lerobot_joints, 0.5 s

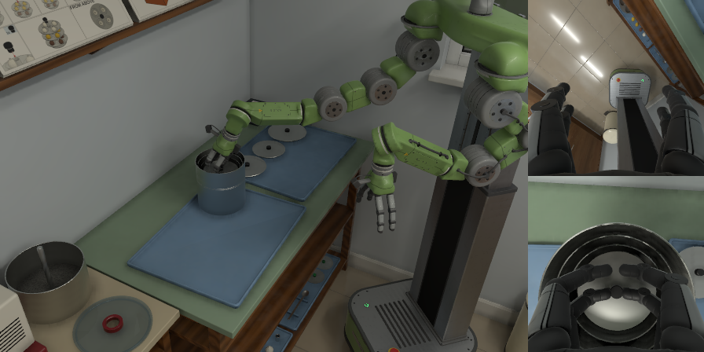R joints 5 44 16 34 140 88 -80, 745 -317 163, 32 -26 -91, -64 -77 0, 8, tips 19 -12 130, 18 12 131, -18 16 130, -18 -15 130. L joints -8 -57 94 80 109 160 -153, 353 159 228, 0 0 -100, 0 -100 0, 126, tips 18 74 147, 18 -74 147, -18 -74 147, -18 74 147. Torso joints 791. Base. Camera 1007 1234 1177, -23 -80 -56, -96 27 1
{"right_j1.pos": 5.3, "right_j2.pos": 44.2, "right_j3.pos": 16.3, "right_j4.pos": 33.8, "right_j5.pos": 140.3, "right_j6.pos": 88.0, "right_j7.pos": -80.0, "right_grip.pos": 6, "right_thumb_x.pos": 18.7, "right_thumb_y.pos": -11.7, "right_thumb_z.pos": 130.4, "right_index_x.pos": 18.4, "right_index_y.pos": 11.9, "right_index_z.pos": 130.7, "right_middle_x.pos": -18.4, "right_middle_y.pos": 15.5, "right_middle_z.pos": 130.2, "right_ring_x.pos": -18.4, "right_ring_y.pos": -14.7, "right_ring_z.pos": 130.4, "left_j1.pos": -8.0, "left_j2.pos": -57.0, "left_j3.pos": 93.8, "left_j4.pos": 80.4, "left_j5.pos": 109.1, "left_j6.pos": 160.4, "left_j7.pos": -152.9, "left_grip.pos": 100, "left_thumb_x.pos": 18.4, "left_thumb_y.pos": 74.0, "left_thumb_z.pos": 146.6, "left_index_x.pos": 18.4, "left_index_y.pos": -74.1, "left_index_z.pos": 146.5, "left_middle_x.pos": -18.4, "left_middle_y.pos": -74.1, "left_middle_z.pos": 146.5, "left_ring_x.pos": -18.4, "left_ring_y.pos": 74.1, "left_ring_z.pos": 146.5, "t1.pos": 790.9, "forward.pos": 0.0, "left.pos": 0.0, "turn_left.pos": 0.0}

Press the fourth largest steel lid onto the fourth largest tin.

{"right_j1.pos": 5.3, "right_j2.pos": 45.6, "right_j3.pos": 13.6, "right_j4.pos": 32.2, "right_j5.pos": 141.2, "right_j6.pos": 85.1, "right_j7.pos": -78.2, "right_grip.pos": 6, "right_thumb_x.pos": 18.7, "right_thumb_y.pos": -11.6, "right_thumb_z.pos": 130.4, "right_index_x.pos": 18.4, "right_index_y.pos": 12.0, "right_index_z.pos": 130.2, "right_middle_x.pos": -18.4, "right_middle_y.pos": -9.4, "right_middle_z.pos": 116.4, "right_ring_x.pos": -18.4, "right_ring_y.pos": 7.4, "right_ring_z.pos": 118.1, "left_j1.pos": -8.1, "left_j2.pos": -56.4, "left_j3.pos": 94.2, "left_j4.pos": 79.4, "left_j5.pos": 108.9, "left_j6.pos": 160.6, "left_j7.pos": -153.0, "left_grip.pos": 100, "left_thumb_x.pos": 18.4, "left_thumb_y.pos": 74.0, "left_thumb_z.pos": 146.6, "left_index_x.pos": 18.4, "left_index_y.pos": -74.1, "left_index_z.pos": 146.5, "left_middle_x.pos": -18.4, "left_middle_y.pos": -74.1, "left_middle_z.pos": 146.5, "left_ring_x.pos": -18.4, "left_ring_y.pos": 74.1, "left_ring_z.pos": 146.5, "t1.pos": 790.0, "forward.pos": 0.0, "left.pos": 0.2, "turn_left.pos": 0.0}
